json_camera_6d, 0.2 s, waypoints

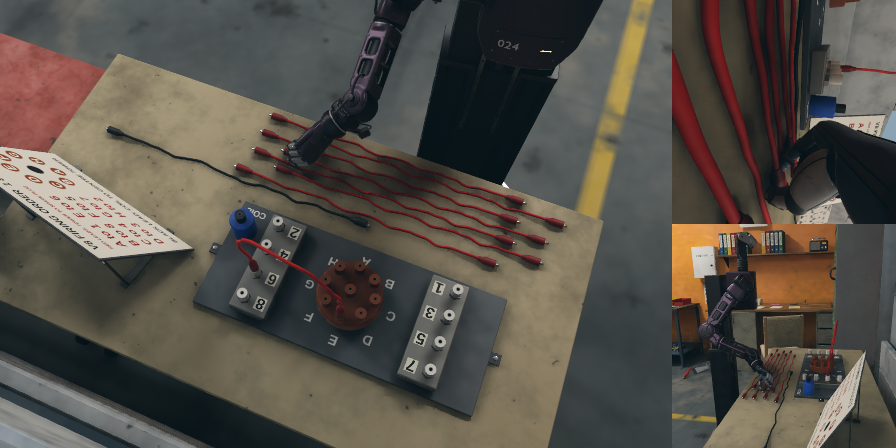R -98 -162 1356, -69 3 73, -37 84 -39, 10, tips 13 23 105, 13 55 105, 6 36 62, -8 34 55, -18 33 50. Base. Camera 1178, -1 -41 -91
{"arm": {"position": [-0.098, -0.162, 1.356], "rotation": [0.624, 0.538, 0.567, -0.374, 0.842, -0.389], "gripper": 0.010, "thumb": [0.013, 0.023, 0.105], "index": [0.013, 0.055, 0.105], "middle": [0.006, 0.036, 0.062], "ring": [-0.008, 0.034, 0.055], "little": [-0.018, 0.033, 0.050]}, "base": [0.000, 0.000, 0.000]}

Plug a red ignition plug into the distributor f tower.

{"arm": {"position": [-0.098, -0.162, 1.356], "rotation": [0.629, 0.534, 0.565, -0.373, 0.845, -0.382], "gripper": 0.000, "thumb": [0.013, 0.030, 0.104], "index": [0.014, 0.046, 0.104], "middle": [0.005, 0.037, 0.062], "ring": [-0.008, 0.034, 0.055], "little": [-0.018, 0.033, 0.049]}, "base": [0.000, 0.000, 0.000]}
